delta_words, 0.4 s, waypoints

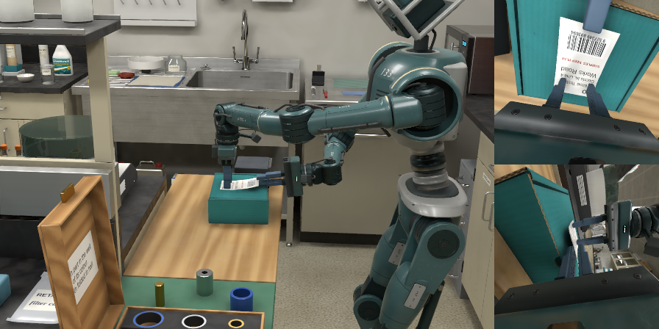R 44 666 1782, -99 13 3, -13 -99 0, 8. L -54 672 1783, 0 100 0, -4 0 -100, 40. Base. Camera 760, 0 33 94, 100 -1 0

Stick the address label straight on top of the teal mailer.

R right 59 up 7 near 2 tipaway 0 open 1 L right 30 up 10 near 1 tipaway 0 open 1 B500500500
